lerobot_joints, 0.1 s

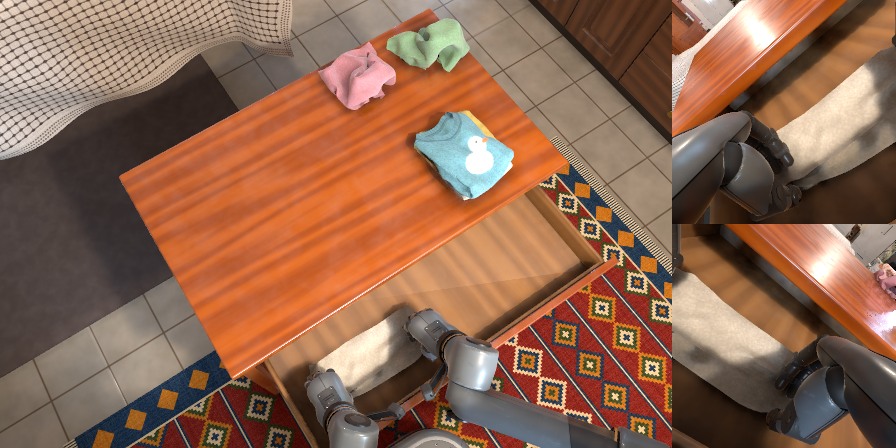R joints -14 26 -40 103 -12 -53 47, 397 -158 684, -11 -1 -99, 99 3 -11, 23, tips 17 27 124, 25 66 124, 6 67 125, -14 67 121. L joints 57 35 -119 102 7 -64 128, 395 47 685, -9 0 -100, -99 -4 9, 23, tips 17 -27 123, 25 -66 125, 6 -67 125, -14 -67 121. Torso joints 694. Base. Camera 324 74 1834, 32 -17 -93, -50 -87 -1
{"right_j1.pos": -13.9, "right_j2.pos": 26.0, "right_j3.pos": -39.6, "right_j4.pos": 103.2, "right_j5.pos": -11.7, "right_j6.pos": -53.0, "right_j7.pos": 46.9, "right_grip.pos": 24, "right_thumb_x.pos": 17.0, "right_thumb_y.pos": 27.1, "right_thumb_z.pos": 123.7, "right_index_x.pos": 25.3, "right_index_y.pos": 66.4, "right_index_z.pos": 124.5, "right_middle_x.pos": 5.6, "right_middle_y.pos": 66.8, "right_middle_z.pos": 124.6, "right_ring_x.pos": -14.4, "right_ring_y.pos": 67.0, "right_ring_z.pos": 121.0, "left_j1.pos": 56.7, "left_j2.pos": 34.8, "left_j3.pos": -119.2, "left_j4.pos": 102.1, "left_j5.pos": 7.0, "left_j6.pos": -63.7, "left_j7.pos": 128.3, "left_grip.pos": 24, "left_thumb_x.pos": 16.6, "left_thumb_y.pos": -27.2, "left_thumb_z.pos": 123.4, "left_index_x.pos": 25.3, "left_index_y.pos": -66.3, "left_index_z.pos": 124.6, "left_middle_x.pos": 5.6, "left_middle_y.pos": -66.6, "left_middle_z.pos": 124.6, "left_ring_x.pos": -14.3, "left_ring_y.pos": -66.6, "left_ring_z.pos": 120.8, "t1.pos": 693.9, "forward.pos": 0.0, "left.pos": 0.0, "turn_left.pos": 0.0}

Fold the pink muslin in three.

{"right_j1.pos": -14.1, "right_j2.pos": 26.6, "right_j3.pos": -39.3, "right_j4.pos": 105.5, "right_j5.pos": -11.2, "right_j6.pos": -54.4, "right_j7.pos": 46.4, "right_grip.pos": 27, "right_thumb_x.pos": 17.0, "right_thumb_y.pos": 25.0, "right_thumb_z.pos": 123.7, "right_index_x.pos": 25.2, "right_index_y.pos": 67.9, "right_index_z.pos": 124.5, "right_middle_x.pos": 5.6, "right_middle_y.pos": 68.4, "right_middle_z.pos": 124.6, "right_ring_x.pos": -14.3, "right_ring_y.pos": 68.6, "right_ring_z.pos": 121.0, "left_j1.pos": 58.6, "left_j2.pos": 35.8, "left_j3.pos": -119.4, "left_j4.pos": 104.6, "left_j5.pos": 8.1, "left_j6.pos": -64.4, "left_j7.pos": 128.3, "left_grip.pos": 28, "left_thumb_x.pos": 16.6, "left_thumb_y.pos": -24.5, "left_thumb_z.pos": 123.4, "left_index_x.pos": 25.3, "left_index_y.pos": -68.5, "left_index_z.pos": 124.6, "left_middle_x.pos": 5.6, "left_middle_y.pos": -68.7, "left_middle_z.pos": 124.6, "left_ring_x.pos": -14.3, "left_ring_y.pos": -68.8, "left_ring_z.pos": 120.8, "t1.pos": 693.4, "forward.pos": 0.0, "left.pos": 0.0, "turn_left.pos": 0.0}
